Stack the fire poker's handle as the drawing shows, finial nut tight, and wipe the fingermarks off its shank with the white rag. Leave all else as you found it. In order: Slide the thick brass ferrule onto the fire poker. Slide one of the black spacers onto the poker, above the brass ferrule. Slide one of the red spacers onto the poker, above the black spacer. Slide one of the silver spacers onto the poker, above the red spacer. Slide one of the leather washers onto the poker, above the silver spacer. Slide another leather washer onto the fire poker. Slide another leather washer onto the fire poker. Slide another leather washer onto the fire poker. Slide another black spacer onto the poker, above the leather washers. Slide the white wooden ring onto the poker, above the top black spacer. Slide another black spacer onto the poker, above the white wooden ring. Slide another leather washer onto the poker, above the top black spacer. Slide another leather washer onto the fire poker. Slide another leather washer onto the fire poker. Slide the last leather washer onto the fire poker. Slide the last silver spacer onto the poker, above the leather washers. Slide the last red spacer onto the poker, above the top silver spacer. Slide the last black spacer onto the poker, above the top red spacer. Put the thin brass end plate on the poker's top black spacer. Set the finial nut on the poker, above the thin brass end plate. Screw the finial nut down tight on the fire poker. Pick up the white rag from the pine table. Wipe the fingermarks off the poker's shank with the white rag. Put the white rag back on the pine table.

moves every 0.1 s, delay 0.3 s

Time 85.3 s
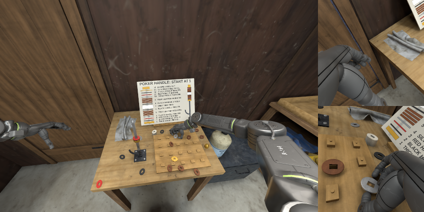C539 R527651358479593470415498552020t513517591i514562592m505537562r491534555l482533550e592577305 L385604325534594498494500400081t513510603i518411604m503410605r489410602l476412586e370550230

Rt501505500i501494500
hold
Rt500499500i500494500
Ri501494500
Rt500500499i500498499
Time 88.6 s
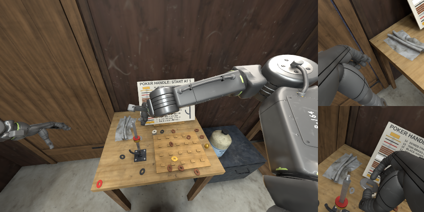C539 R481581330465594497488498599011t514522590i514555592m505538553r492535548l482534543e574527312 L385604325534594498494500400081t513510603i518411604m503410605r489410602l476412586e371550230

Ri501495498m500499502r500500501l501500501
Rm500499503r500499502l501499502
Rt500501499i501496498r500499502
hold
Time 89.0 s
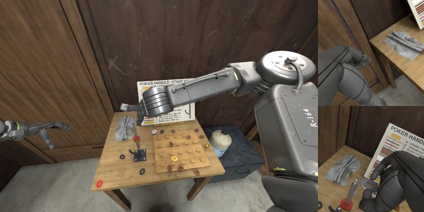C539 R478580329465594498489498599012t514522590i514555592m505538553r492536547l481535543e571526312 L386604325534594498494500400081t513510603i518411604m503410605r489410602l476412586e371550230

R501499499501500500500
R499499499503500501500
R495498498507501501500
R492498498510501501500e485493501
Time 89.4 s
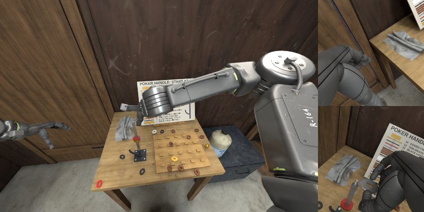C539 R478580329465594498489498599012t514521590i515554592m505537556r491535550l482534545e571526312 L385604325534594498494500400081t513510603i518411604m503410605r489410602l476412586e371550230

R490498497512502501500e479484498
R489498497513502502500e476479496
R491500497512501502500e477481495
R493501498509501501500e481486496
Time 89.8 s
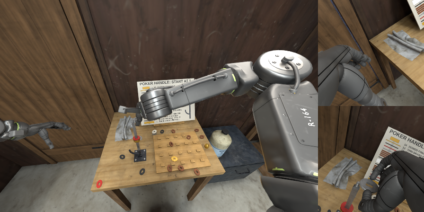C539 R476580329464593504490492599012t514521590i515554592m505537556r491535550l482534545e569525313 L385604325534594498494500400081t513510603i518411604m503410605r489410602l476412586e370550230

R497505498e487494499
R499507499e491500501
R501510499e494504503
R501513499e495507504
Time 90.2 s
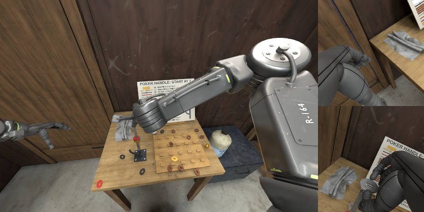C539 R473580329463592516491479597012t514521590i515554592m505537556r491535550l482534545e562520311 L386604325534594498494500400081t513510603i518411604m503410605r489410602l476412586e371550230

R501516499e495510506
R501520499500500501500e495513507
R502525499500499502500e497519509
R502531499500499504500e498525511
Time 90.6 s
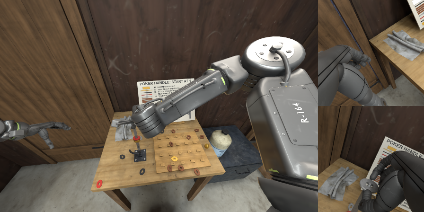C539 R472583329463591518492478597012t514521590i515554592m505537556r491535550l482534545e560520312 L386604325534594498494500400081t513510603i518411604m503410605r489410602l476412586e371550230

R502537499500499506500e498530512
R502541499500499506500e497533512
R501542499500499505500e498538512
R501540499e498539511
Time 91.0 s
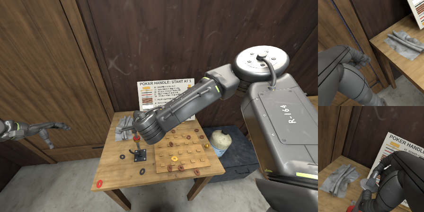C539 R472590329462591518492478597012t514521590i515554592m505537556r491535550l482534545e558525314 L386604325534594498494500400081t513510603i518411604m503410605r489410602l476412586e371550230

R501534499e496533508
R502526498
R502517498
R502510499
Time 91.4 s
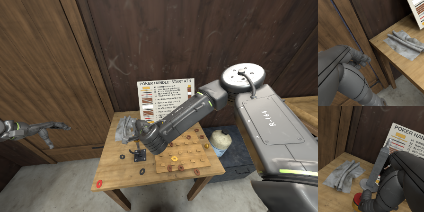C539 R472603329457588517492477597012t514521590i515554592m505537556r491535550l482534545e558536318 L386604325534594498494500400081t513510603i518411604m503410605r489410602l476412586e371550230

hold
Rt499501501m500500501r500500501l500500501
Ri500495497
Ri501494497m500500499r500501499l500500499
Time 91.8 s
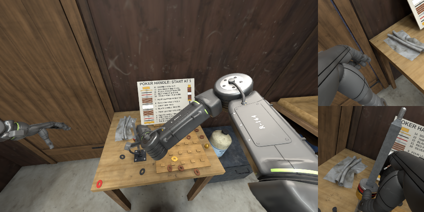C539 R472610329456588517492477597012t515521590i515555592m505537556r491535550l482534545e557542320 L386604325534594498494500400081t513510603i518411604m503410605r489410602l476412586e371550230

Rt499501501i501493496
Ri502492496m500500498r500501498l500501498
Ri501494497
Rt499500500i500498499m500500501r500499500l500500501
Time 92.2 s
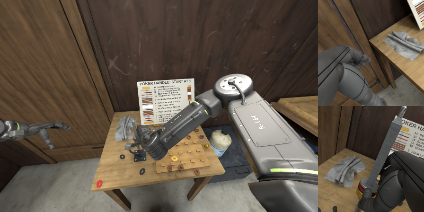C539 R472610329456588517492477597011t515523589i514555592m505537556r491535550l482534546e557543320 L385604325534594498494500400081t513510603i518411604m503410605r489410602l476412586e371550230

Rt500499500i500501500r500499501
R502501500t500498500i500501500r500500501
Rt499497501i500502500
R503500500t499496501i500503500
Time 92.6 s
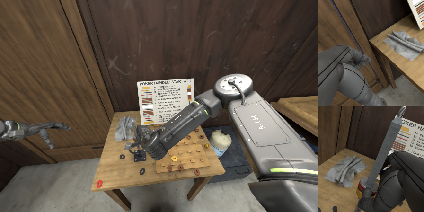C539 R472610329456588517492477597011t516523589i515556592m505537555r492536549l482535544e557543320 L385604325534594498494500400081t513510603i518411604m503410605r489410602l476412586e371550230

R504500500t498492503i499507500m500500501r500500501
R510499500t497490502i499507499m500500503r500499503l501499502
R517498501t498494501m500500505r500499504l501499503
R528497502500499500500t499499500r500499504l500499503e529495495
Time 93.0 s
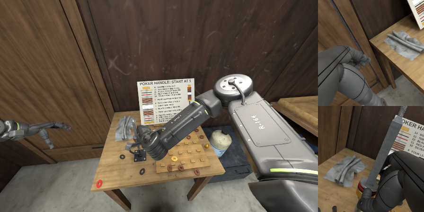C539 R473611329456588517492477597013t516521588i515558592m505537556r492535550l481534545e557543320 L386604325534594498494500400081t513510603i518411604m503410605r489410602l476412586e371550230

R539499505499497500500m500500503l500500503
R550503508498495500500e563508484
R558506511497494500500i500499500m500500501r500500501e580519475
R565510512496493499500e588525464
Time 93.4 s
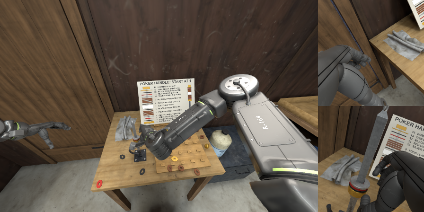C539 R477610329456588517492477597025t513513590i514565591m505537561r492534554l482533548e562543319 L386604325534594498494500400081t513510603i518411604m503410605r489410602l476412586e371550230

R568512514496492499500e586525454
R569514515496491499500e578522447
R569515517497490499500e568521443
R568517520497490499500e553516446
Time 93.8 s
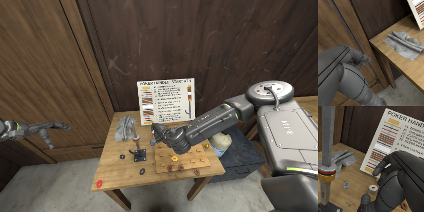C539 R494612332456589512486480597024t513514590i514564591m505537562r492534555l482533550e585546312 L386604325534594498494500400081t513510603i518411604m503410605r489410602l476412586e371550230

R567519522496491499500e541511452
R566520524496491499500e530507462
R564520524496491500500e519500472 Le501499502
R556517522497492500500e511494484 Le500501502
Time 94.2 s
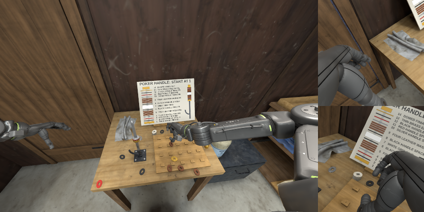C539 R515617338456590503475485596023t513514590i514564591m505537562r492534555l482533550e608553295 L385604325534594498494500400081t513510603i518411604m503410605r489410602l476412586e370550230

R547513520498493500500e504491493 Le500502501
R541511518499495500500e501497497
R543512520499495499500e503509495 Le500500501
R550515522498493499500e504519494 Le499499501
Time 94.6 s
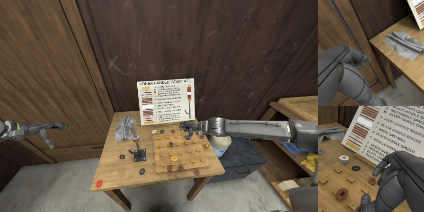C539 R535624344457590494465490593023t513514590i514564591m505537562r492534555l482533550e615554284 L385604325534594498494500400081t513510603i518411604m503410605r489410602l476412586e370550230

R557518523497491499500e500522499
R561519524497490500500
R559520524498490501500
R553522522498491501500
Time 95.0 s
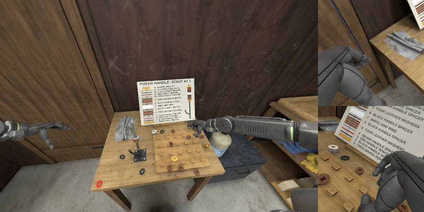C539 R550629351459591489460493591023t513514590i514564591m505537562r492534555l482533550e617556282 L385604325534594498494500400081t513510603i518411604m503410605r489410602l476412586e370551230

R543525517499493500500
R530528511499495500500e485525516
R518526506e488524511
R509522502e491520506
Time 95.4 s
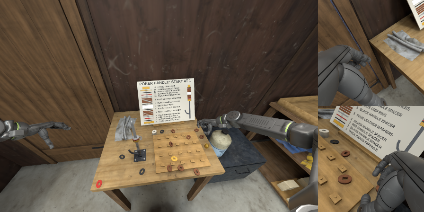C539 R568635358461590481450497587023t513514590i514564591m505537562r492534555l482533550e615562285 L385604325534594498494500400081t513510603i518411604m503410605r489410602l476412586e370551230

R503515500500500499500e494513504
hold
hold
hold
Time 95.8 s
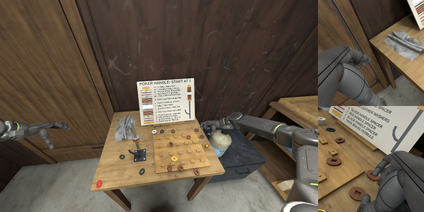C539 R576644361461589478446497584023t513514590i514564591m505537562r492534555l482533550e611569288 L385604325534594498494500400081t513510603i518411604m503410605r489410602l476412586e370551229

hold
hold
R499501498
R498504497500501500500
R496509496500502500500e500508497
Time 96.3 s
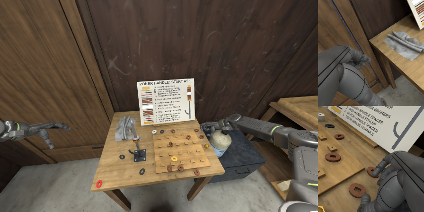C539 R576646361462590478446498584023t513514590i514564591m505537562r492534555l482533550e610571289 L385604325534594498494500400081t513510603i518411604m503410605r489410602l476412586e370551230

R494513495e499512496
R492516494501502500500e499515496
R492518494e497515498
R493516495e497513498
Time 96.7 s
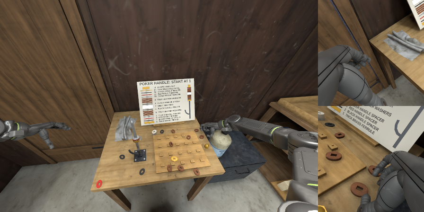C539 R576648361462590478447498585023t513514590i514564591m505537562r492534555l482533550e610571289 L385604325534594498494500400081t513510603i518411604m503410605r489410602l476412586e370551230

R494512496e497511499
R496508497e498509498
R498505498
hold
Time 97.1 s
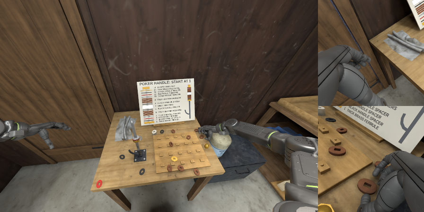C539 R573654359461590479448498586023t513514590i514564591m505537562r492534555l482533550e610576287 L385604325534594498494500400081t513510603i518411604m503410605r489410602l476412586e370551230

hold
hold
Rt500500501
R499501499500500500500
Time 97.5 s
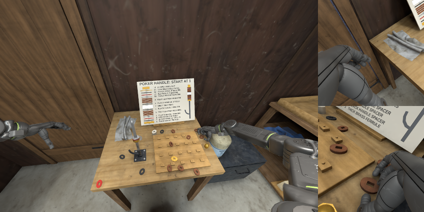C539 R573655359461590479449498586023t513514590i514564591m505537562r492534555l482533550e609578287 L385604325534594498494500400081t513510603i518411604m503410605r489410602l476412586e370551230

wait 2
Rt500502501i500497500
Rt500504500i500495500
hold
Rt500504500i501495500
R500501499i501495500
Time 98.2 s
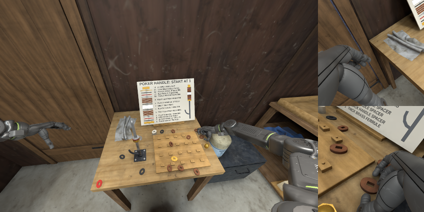C539 R572655359462590479449498586023t514515590i514563591m505537562r492534555l482533550e609578287 L385604325534594498494500400081t513510603i518411604m503410605r489410602l476412586e370551230

Rt500503500i501495500
Rt499503500i500495500
Ri499500500
Ri500498499
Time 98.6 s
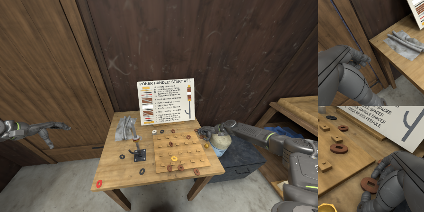C539 R572655359462590479449498586016t515518590i515557591m505537562r492534555l482533550e609578287 L385604325534594498494500400081t513510603i518411604m503410605r489410602l476412586e370551230

Rt499504499i501495497m500500497r500500498l500500498
Ri501494497l501500498
R500498499t499505499i501492498r500500497
R500495499m500500497l501500498
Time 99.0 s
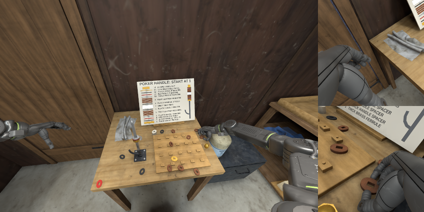C539 R572655359462590479449498586014t515520590i514555592m505537562r492534555l482533550e609578287 L385604325534594498494500400081t513510603i518411604m503410605r489410602l476412586e370551230

R496487500r500500498
R490479500500501500500t500503499i501495498m500500497r500500498l500500498
R478469500500503500500t500501499i501496498m500500497r500500498l500500498
R467463500500504500500m500500499r500501498
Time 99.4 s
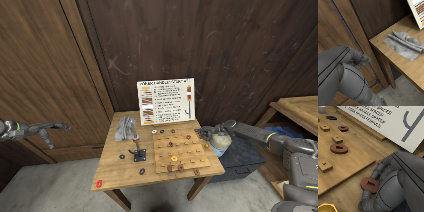C539 R572655359462590479449498586012t514521591i514555592m505537559r492534552l483533548e610578287 L385604325534594498494500400081t513510603i518411604m503410605r489410602l476412586e370551230

R456459500500506500500t500502498i501495497l500501499
R448456501500507501500t500503498i501494497
R443454501500507501500m500501499r500501499l500501499
R441454502500507501500t500504498i501493497m500501498r500501498
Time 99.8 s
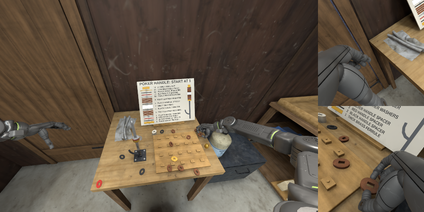C539 R567647359461590480451498587013t514521591i515555592m505537555r492534550l482533545e612573286 L385604325534594498494500400081t513510603i518411604m503410605r489410602l476412586e370551230

R440453502500507501500l500501499e491478517
R440454501500507501500l500501499
R441454498500508501500m500500499
R443455494500508501500t499504498r499501499l500500499
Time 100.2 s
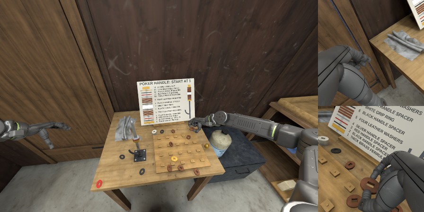C539 R550633360460590483457498590013t515521591i515555592m505538555r492535549l482534544e612566287 L385604325534594498494500400081t513510603i518411604m503410605r489410602l476412586e370551230

R445455486500508501500
R447455479500508501500
R449455471500508501500
R451456466500508501500
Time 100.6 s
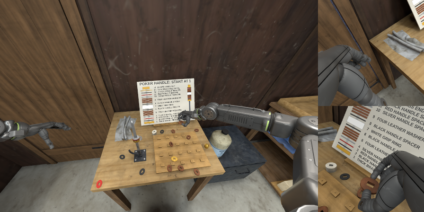C539 R531619360459590486465499594013t515521591i514555592m505538553r492536548l482535543e609560293 L385604325534594498494500400081t513510603i518411604m503410605r489410602l476412586e370551230

R452456462500508501500e481485517
R452457461500508500500
R452457461500507500500
R452457461500507500500
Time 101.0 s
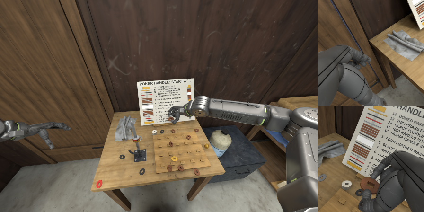C539 R514604353457590489473498596013t514521591i514555592m505538553r491536547l482535543e605557298 L385604325534594498494500400081t513510603i518411604m503410605r489410602l476412586e370551230

R453459462500507501500
R454462464500506501500e454474525
R457470469500505501500e453474522
R462478476500504500500e456470517
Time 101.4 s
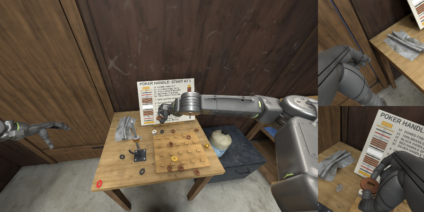C539 R498591341457590493481498598013t514521591i514555592m505538553r491536547l482535543e596551305 L385604325534594498494500400081t513510603i518411604m503410605r489410602l476412586e370551230

R472487484e466473510
R481494491e476479505
hold
Rt500502498i501495498
